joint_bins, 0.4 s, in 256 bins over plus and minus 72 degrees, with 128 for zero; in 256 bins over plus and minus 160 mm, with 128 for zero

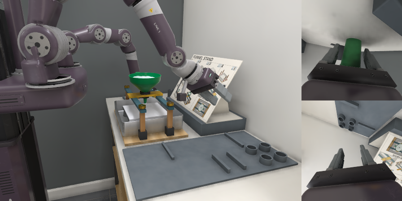R joints 8 13 58 78 -1 -19 -34, 594 -256 214, 76 -9 -65, -26 86 -43, 50. L joints 27 75 8 83 0 -38 0, 588 462 32, 70 36 -62, -46 89 1, 74. Torso joints 795. Base. Camera 192 -804 406, 26 92 -30, 96 -27 -1

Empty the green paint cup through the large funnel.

128 128 128 128 128 128 128 137 128 129 128 127 128 129 128 188 128 128 128 128
